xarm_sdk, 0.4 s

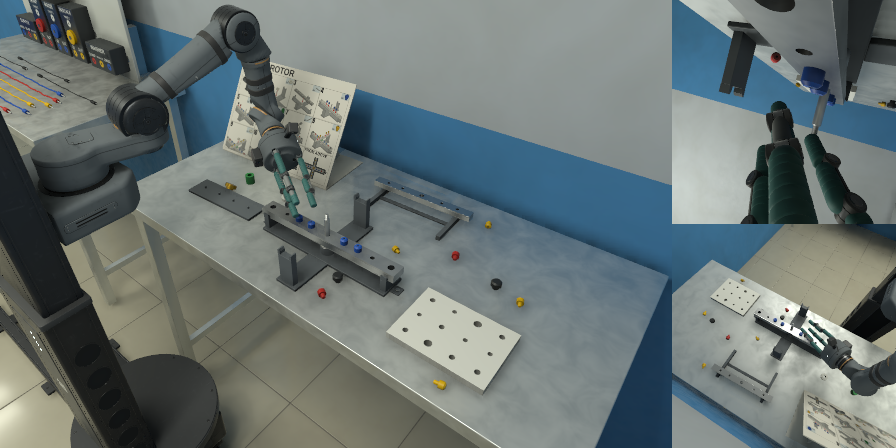R 384 -348 123, -46 -82 -34, 59 1 -81, 41. Base. Camera -277 -1012 777, 61 51 -61, 64 -77 -1
arm.set_servo_cartesian([384.2, -348.2, 123.1, -112.9, 28.4, 139.0])
arm.set_gripper_position(274)
base.move(0.0, 0.0, 0.0)

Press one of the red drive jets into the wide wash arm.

arm.set_servo_cartesian([358.9, -386.9, 126.6, -149.2, 48.3, 98.3])
arm.set_gripper_position(289)
